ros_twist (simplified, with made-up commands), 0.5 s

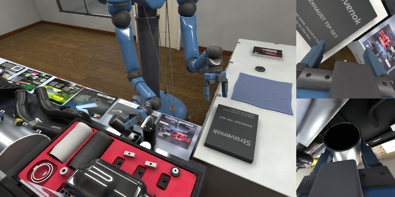R 610 -354 84, 44 -90 0, 76 37 54, 65. L 636 134 150, 49 -7 -87, 1 -100 9, 94. Camera 1206 -359 757, -73 18 -66, 28 96 -6

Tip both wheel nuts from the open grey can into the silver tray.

right_twist: {linear: {x: -0.020, y: -0.010, z: 0.097}, angular: {x: 0.01, y: 0.00, z: 0.02}}
right_gripper: {position: 0.055}
left_twist: {linear: {x: 0.000, y: 0.000, z: 0.000}, angular: {x: 0.00, y: 0.00, z: 0.00}}
left_gripper: {position: 0.094}
